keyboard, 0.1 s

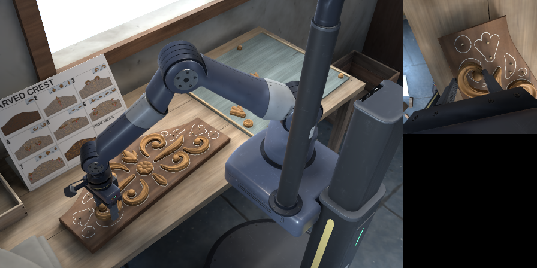R -271 1067 766, 0 100 0, -74 0 67, 59. Base. Camera 1136, 0 70 71, 100 0 0

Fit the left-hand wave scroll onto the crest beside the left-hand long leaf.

> f2 x10
